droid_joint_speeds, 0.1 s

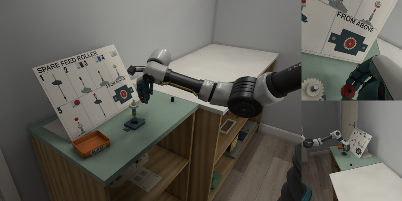R joints 34 30 67 1 -75 42, 551 -549 91, -1 0 -100, 60 -80 -1, 20, tips 16 29 124, 21 66 126, 4 63 125, -13 59 122, -28 61 110. Torso joints 360. Base. Camera 377 288 524, 15 -88 -46, -99 -17 -1

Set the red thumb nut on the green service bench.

[-0.07, 0.05, -0.52, 0.17, 0.61, -0.23, 0.95, 0.000, 0.000, 0.000, 0.000, 0.000, 0.000, 0.000, 0.000, 0.000, 0.000, 0.000, 0.000, 0.000, 0.000, 0.000, 0.000, 0.000, 0.000, 0.00]
